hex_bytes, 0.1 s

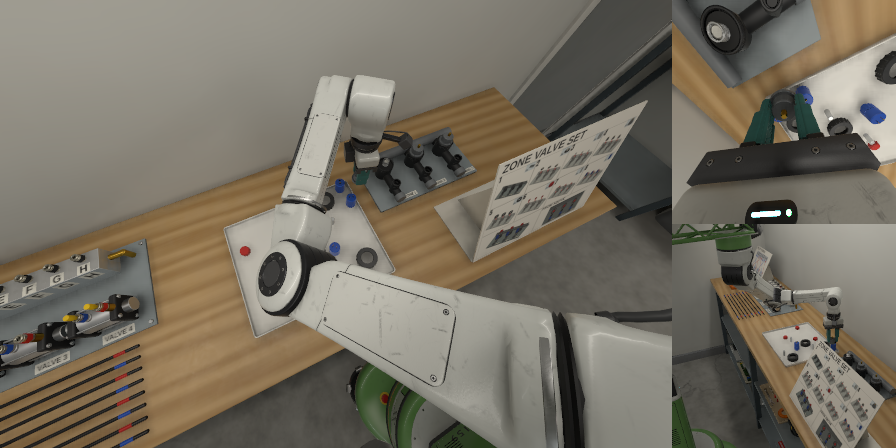R 66 517 354, 0 100 0, 14 0 -99, 31. Base. Head -28 68. Camera 629, 0 93 37, 100 0 0

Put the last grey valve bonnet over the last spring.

8F475D800800800800FED800800800800800
